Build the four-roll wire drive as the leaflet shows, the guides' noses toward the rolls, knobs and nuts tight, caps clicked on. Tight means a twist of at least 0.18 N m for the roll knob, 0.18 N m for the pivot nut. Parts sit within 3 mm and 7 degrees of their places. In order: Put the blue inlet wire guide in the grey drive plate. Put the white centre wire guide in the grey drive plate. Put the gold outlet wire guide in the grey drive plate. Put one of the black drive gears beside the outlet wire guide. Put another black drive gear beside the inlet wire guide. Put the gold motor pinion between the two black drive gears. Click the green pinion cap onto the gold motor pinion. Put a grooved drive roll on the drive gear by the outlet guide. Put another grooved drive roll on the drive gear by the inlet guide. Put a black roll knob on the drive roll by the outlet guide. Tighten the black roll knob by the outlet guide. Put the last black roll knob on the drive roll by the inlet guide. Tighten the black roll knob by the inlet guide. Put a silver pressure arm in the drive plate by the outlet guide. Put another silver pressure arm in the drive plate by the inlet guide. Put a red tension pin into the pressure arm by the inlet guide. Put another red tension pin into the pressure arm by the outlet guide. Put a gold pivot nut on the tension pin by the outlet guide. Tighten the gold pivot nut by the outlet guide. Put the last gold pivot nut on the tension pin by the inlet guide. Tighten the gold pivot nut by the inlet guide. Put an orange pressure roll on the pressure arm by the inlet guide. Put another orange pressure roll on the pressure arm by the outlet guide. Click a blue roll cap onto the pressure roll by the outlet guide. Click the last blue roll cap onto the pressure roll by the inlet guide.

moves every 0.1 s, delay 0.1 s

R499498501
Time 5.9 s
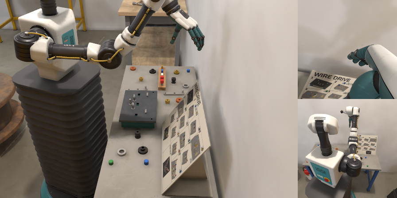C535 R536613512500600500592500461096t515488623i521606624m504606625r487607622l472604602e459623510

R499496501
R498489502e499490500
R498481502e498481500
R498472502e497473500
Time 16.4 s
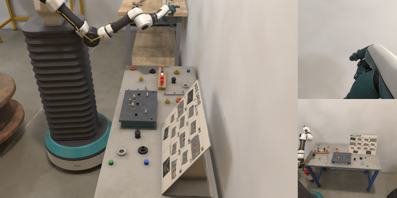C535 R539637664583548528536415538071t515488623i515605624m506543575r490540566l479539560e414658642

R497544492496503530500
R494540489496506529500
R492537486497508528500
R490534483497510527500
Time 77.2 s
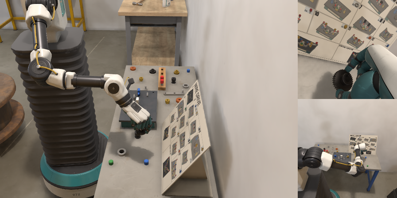C535 R490693473500600500590500456023t515520624i516572625m506545563r490541557l478541551e389640504

hold
B499506500
B498517500
B497528501
B495539501
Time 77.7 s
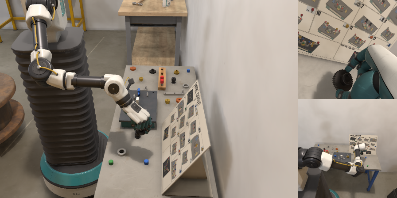C535 R489694474500600501590500456023t515520624i516572625m506545563r490542556l478541551e388640507

B494547501
R498496503 B493554501
B493558502
B493559502
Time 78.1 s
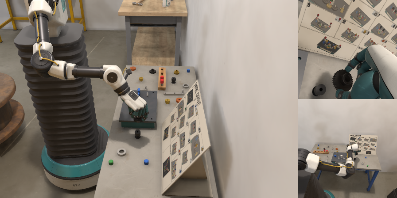C535 R486693497500600500590500457023t515520624i516572625m506545563r490542556l478541551e384640527

B493558501
B493554501
B493548501
B494541501
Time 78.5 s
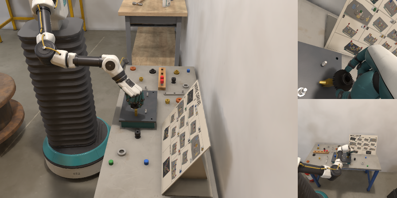C535 R481693522500600500590500457023t515520624i516572625m506545563r490542556l478541551e380640551

B496531501
B498519501
B499508500
hold
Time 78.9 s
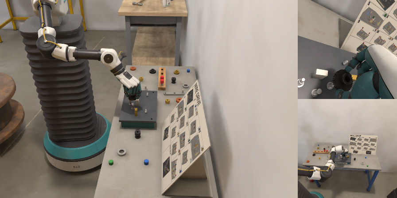C535 R478692536500600500590499457023t515520624i516572625m506545563r490542556l478541551e377640565

hold
hold
hold
hold
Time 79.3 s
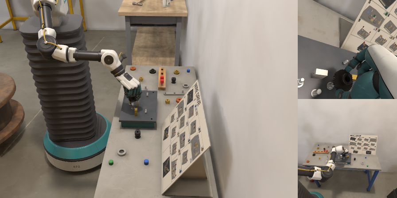C535 R478693535500600501590500457023t515520624i516572625m506545563r490542556l478541551e377640566

hold
hold
hold
Rt502514498i501486497r500501499
